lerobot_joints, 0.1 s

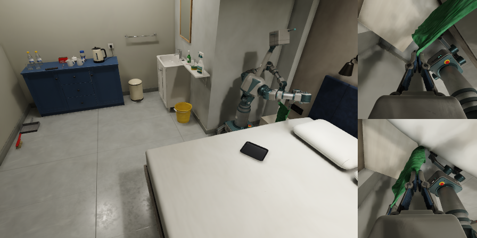R joints 125 52 -117 121 95 -71 123, 462 -210 701, -2 6 -100, -84 -54 -1, 2. L joints 127 13 -116 107 103 -60 40, 465 -23 702, 1 -8 -100, -73 -68 5, 2. Torso joints 132. Base. Camera -1313 -1880 1956, 21 80 -57, 97 -25 0
{"right_j1.pos": 125.3, "right_j2.pos": 52.3, "right_j3.pos": -116.7, "right_j4.pos": 121.3, "right_j5.pos": 94.7, "right_j6.pos": -71.1, "right_j7.pos": 122.7, "right_grip.pos": 2, "left_j1.pos": 127.1, "left_j2.pos": 12.8, "left_j3.pos": -116.3, "left_j4.pos": 106.6, "left_j5.pos": 102.7, "left_j6.pos": -60.1, "left_j7.pos": 39.7, "left_grip.pos": 2, "t1.pos": 132.3, "forward.pos": 0.0, "left.pos": 0.0, "turn_left.pos": 0.0}

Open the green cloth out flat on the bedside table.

{"right_j1.pos": 125.5, "right_j2.pos": 52.3, "right_j3.pos": -116.7, "right_j4.pos": 121.4, "right_j5.pos": 94.6, "right_j6.pos": -71.5, "right_j7.pos": 122.8, "right_grip.pos": 0, "left_j1.pos": 127.3, "left_j2.pos": 12.8, "left_j3.pos": -116.4, "left_j4.pos": 106.9, "left_j5.pos": 102.5, "left_j6.pos": -60.2, "left_j7.pos": 40.1, "left_grip.pos": 0, "t1.pos": 132.4, "forward.pos": 29.5, "left.pos": 0.8, "turn_left.pos": 0.2}
